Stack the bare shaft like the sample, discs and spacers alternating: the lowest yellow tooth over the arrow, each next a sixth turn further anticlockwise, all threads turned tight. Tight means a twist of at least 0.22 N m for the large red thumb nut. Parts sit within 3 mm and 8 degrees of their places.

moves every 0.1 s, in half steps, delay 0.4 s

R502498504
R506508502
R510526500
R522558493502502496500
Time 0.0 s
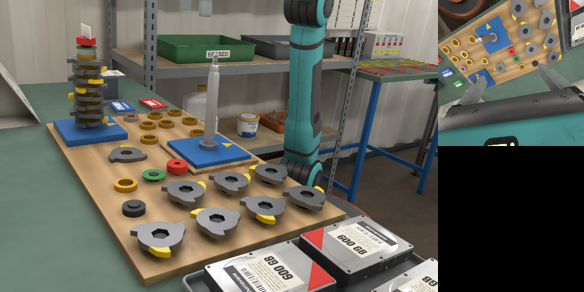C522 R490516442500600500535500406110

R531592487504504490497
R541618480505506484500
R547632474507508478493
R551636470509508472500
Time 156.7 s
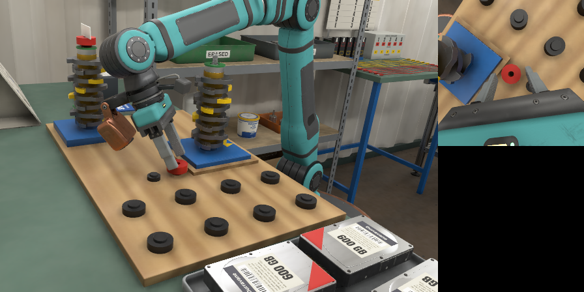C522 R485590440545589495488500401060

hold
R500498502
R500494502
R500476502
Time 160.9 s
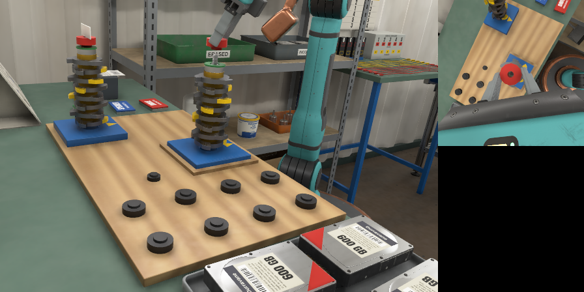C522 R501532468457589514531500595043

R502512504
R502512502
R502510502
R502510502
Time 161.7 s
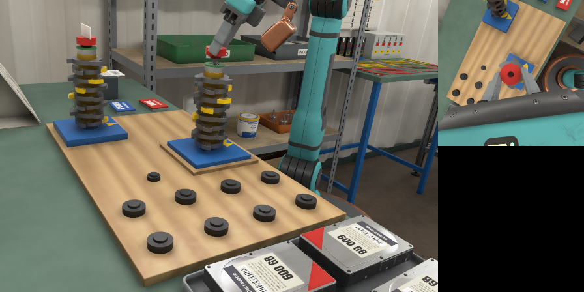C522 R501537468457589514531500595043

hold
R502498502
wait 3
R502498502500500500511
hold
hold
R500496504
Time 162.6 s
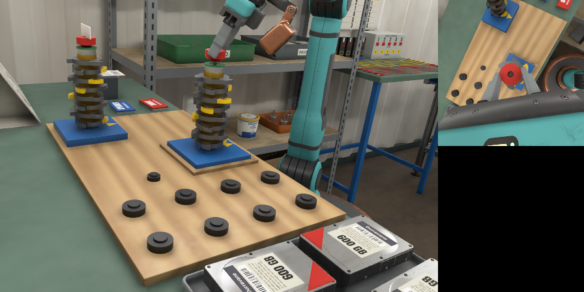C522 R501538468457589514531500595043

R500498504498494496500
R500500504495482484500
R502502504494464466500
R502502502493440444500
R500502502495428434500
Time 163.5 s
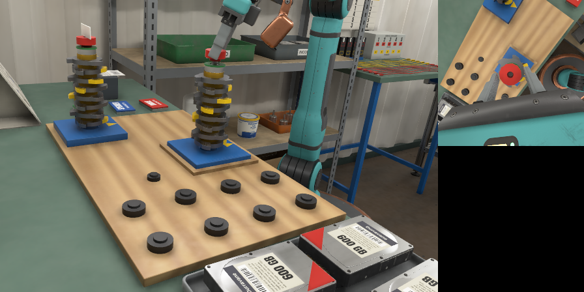C522 R501539468470595506514498599054

R502498502502496496500
R502498502
hold
R502498502500500500474
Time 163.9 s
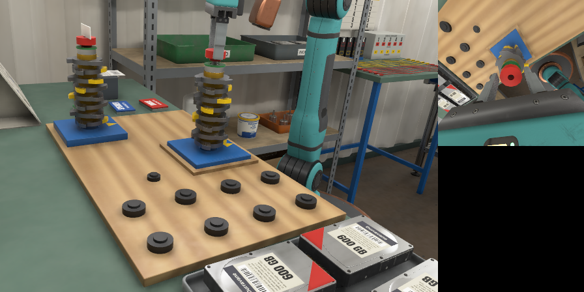C522 R501539468498600499481500598054

hold
hold
hold
R500498502500504500500
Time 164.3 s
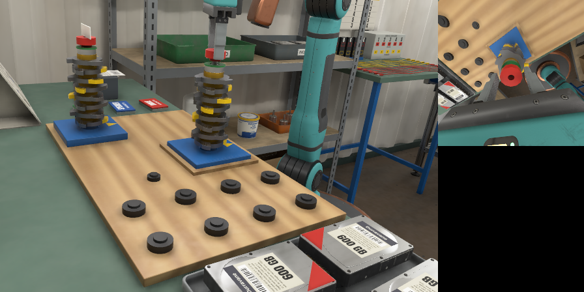C522 R501539468500600500479500598054

R500498502500538500500
R502498502500582500500
R502498504500620500500
R502498502500638500500
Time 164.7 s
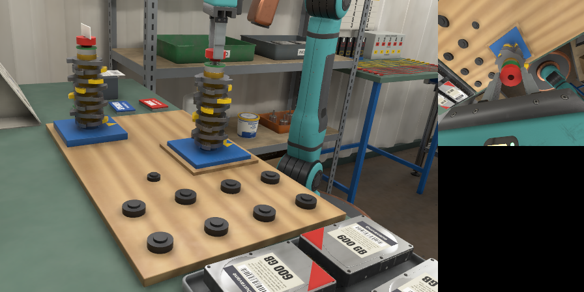C522 R501539468500600500479500598042

R502498502500644500500
R502498502500646500500
R502498502500646500500
R502498502500646500500
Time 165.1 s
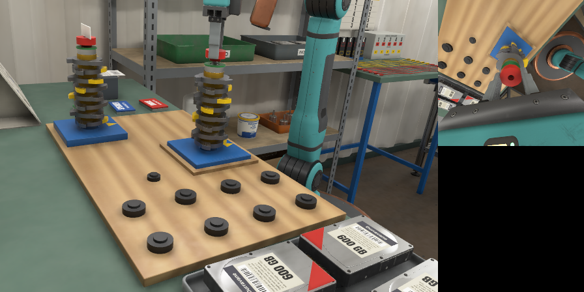C522 R501539468500600500523500597040

R502498502500646500500
R502498502500646500500
R502498502500646500500
R502498502500646500500
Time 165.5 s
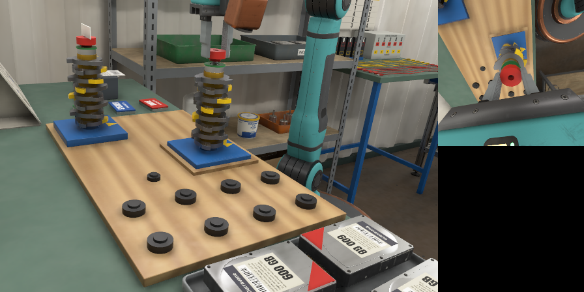C522 R501539468500600500587500549040

R502498502500646500500
R500498502500646500500
R500498502500646500500
R500498502500646500500
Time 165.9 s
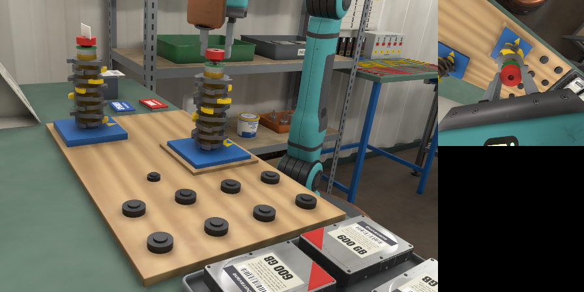C522 R501539468500600500595500469040

R500498502500646500500
R500498502500646500500
R500498502500646500500
R500498502500648500500
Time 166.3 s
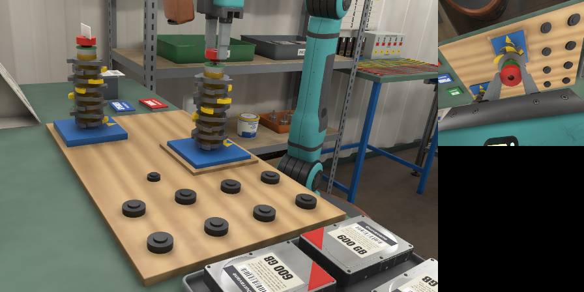C522 R501539468500600500542500409040

R500498502500648500500
R500498504500646500500
R500498504500646500500
R500498504500646500500
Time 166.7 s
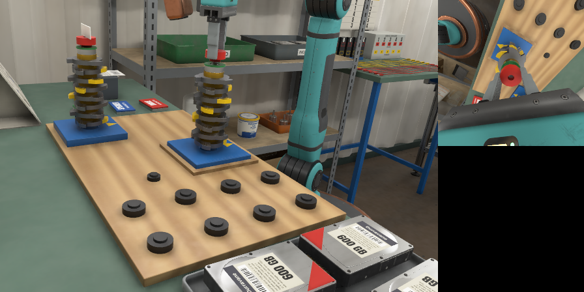C522 R501539468500600500462500408040

R500498504500646500500
R502498504500644500500
R502498504500610500500
R502498504500564500500
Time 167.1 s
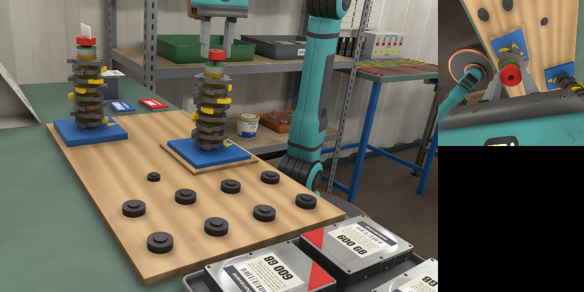C522 R501539467500600500406500466040

hold
hold
hold
hold
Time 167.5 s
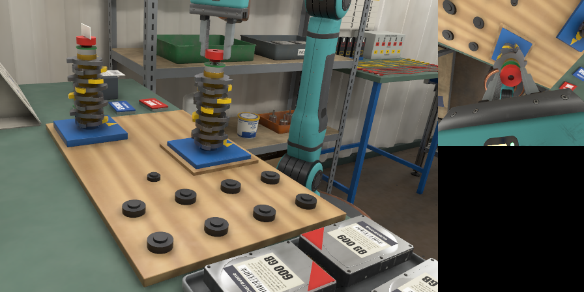C522 R501540467500600500407500538040

R502498504500496500514
R502498504500488500500
R502498504500468500500
R500496502500446500500
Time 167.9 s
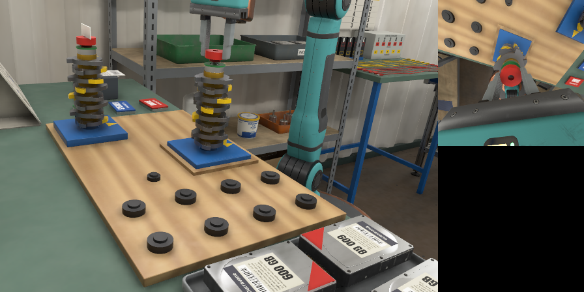C522 R501540467500600500410500543040

R500496502500414500500
R500496502500386500500
R502498502500366500500
R502498502500358500500
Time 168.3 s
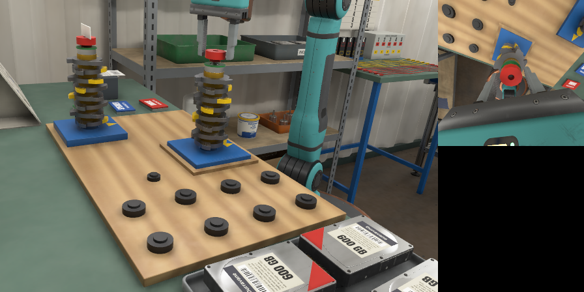C522 R501540468500600500406500534054

R502498502498356500500
R502498504498356500500
R502498504498358500500
R502498504500358500500
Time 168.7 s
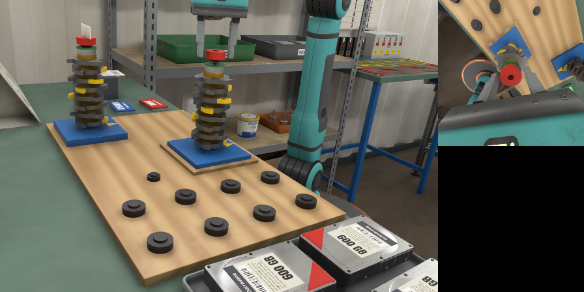C522 R501539468500600501404500473054

R500498502500356500500
R500498502500356500500
R500496502498356500500
R502496504498356500500
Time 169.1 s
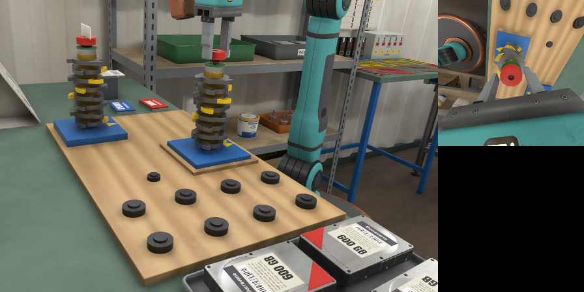C522 R501540468500600500454500411054

R502496504498356500500
R502498504500356500500
R502498502500356500500
R500498502500356500500
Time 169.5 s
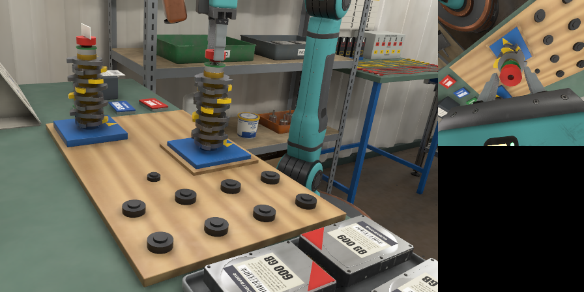C522 R501540467500600500533500405054

R500498502498356500500
R500498502498358500500
R502498502500358500500
R502496502500356500500
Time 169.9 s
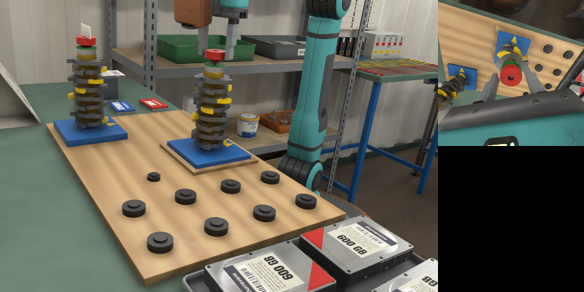C522 R501540468500600500591500459054

R502498502500356500500
R500498504500356498500
R500498504500356500500
R500498504500356500500
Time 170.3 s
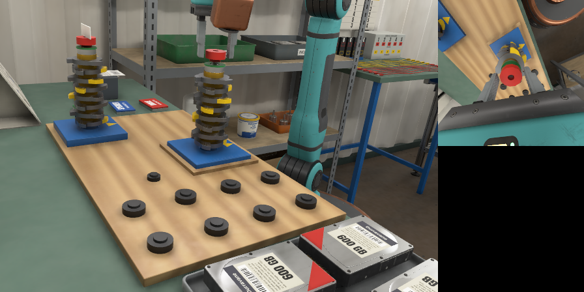C522 R501540468500600500593500538054

R502496502500360500500
R502496502500394500500
R502498502502438500500
R502498502500474500500
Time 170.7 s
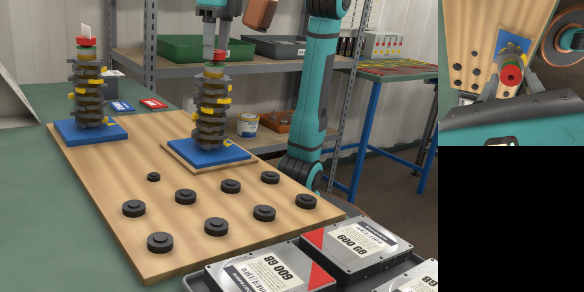C522 R501540468500600500536500593054

hold
hold
hold
R500498502500500500474
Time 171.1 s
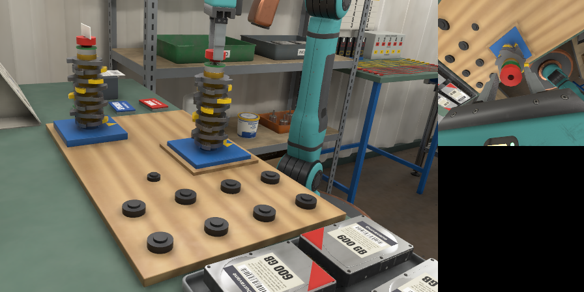C522 R501540468500600500481500598054

hold
hold
hold
R500498502500518500500
R500498502500560500500
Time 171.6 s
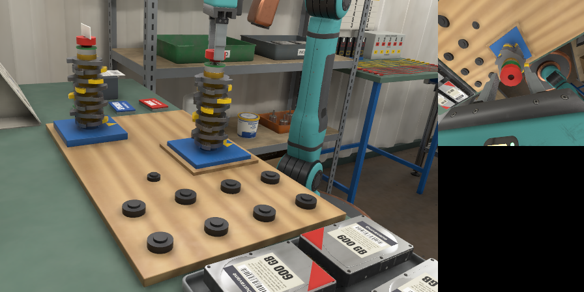C522 R501540468500600500479500598046

R500498502500604500500
R500498502500632500500
R502498502500642500500
R502498502500646500500
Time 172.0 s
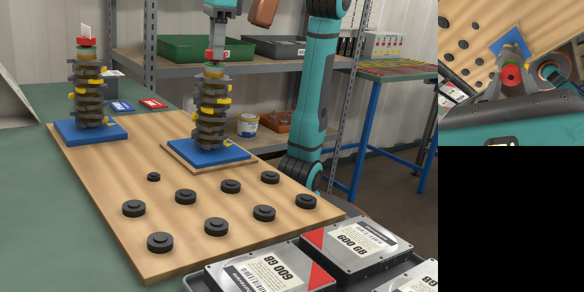C522 R501540468500600500483500599042

R502498502500648500500
R502498502500646500500
R502498502500646500500
R502498504500646500500
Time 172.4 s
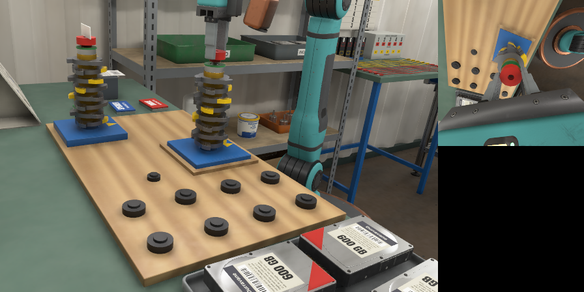C522 R501540468500600500551500586041

R502498504500646500500
R502498504500646500500
R502498502500646500500
R502498502500646500500
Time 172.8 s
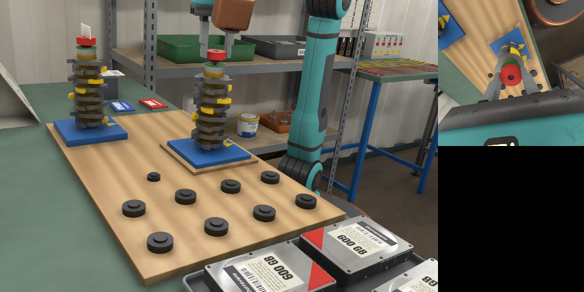C522 R501540468500600500598500520041

R502498502500646500500
R502498502500646500500
R502498502500646500500
R502498502500646500500
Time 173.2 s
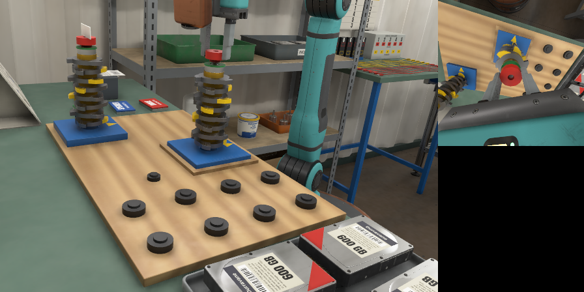C522 R501540468500600500581500442041

R502498502500646500500
R502498502500646500500
R502498502500646500500
R502498502500646500500
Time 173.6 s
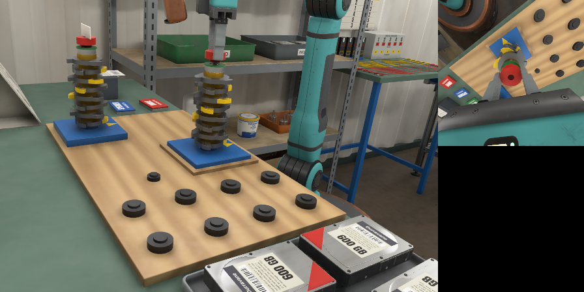C522 R501540468500600500512500401041

R502498502500646500500
R502498502500646500500
R502498502500646500500
R502498502500646500500
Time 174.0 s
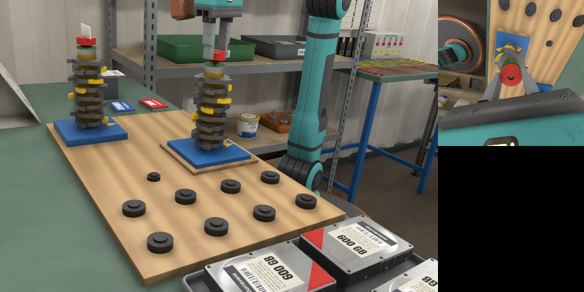C522 R501540468500600500435500424041

R502498502500630500500
R502498502500588500500
hold
hold
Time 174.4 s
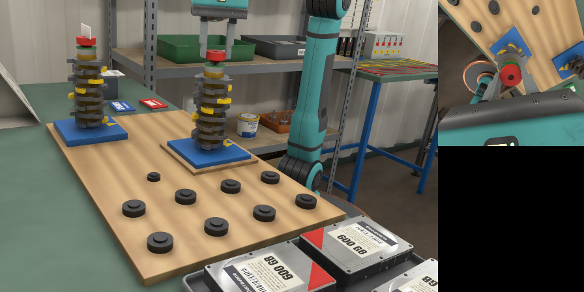C522 R501540468500600500400500496041

hold
hold
R502498502500496500513
R502498502500488500500
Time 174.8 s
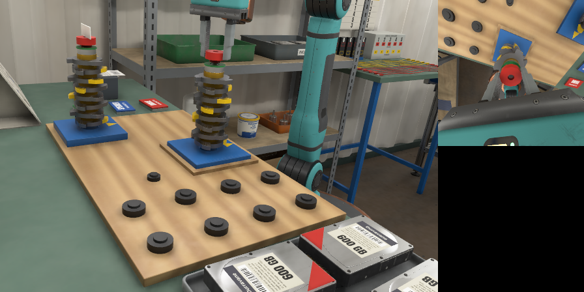C522 R501540468500600500409500542041

R500498502500470500500
R500498504500446500500
R500496504500414500500
R502496504500384500500
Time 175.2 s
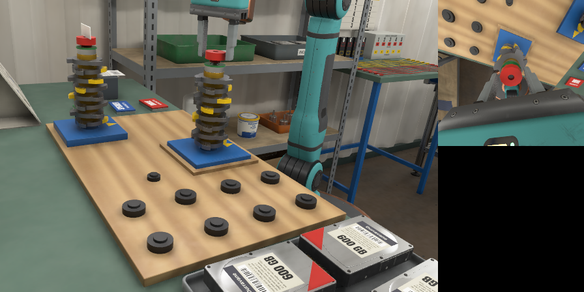C522 R501540468500600500409500542054

R502496502500366500500
R502498502500356500500
R502498502500354500500
R502498502500354500500
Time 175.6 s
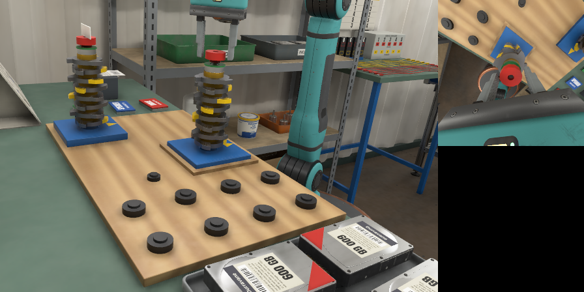C522 R501540468500600500401500510054

R502498502498354500500
R500498502498354500500
R500498504498352500500
R500496504498352502500
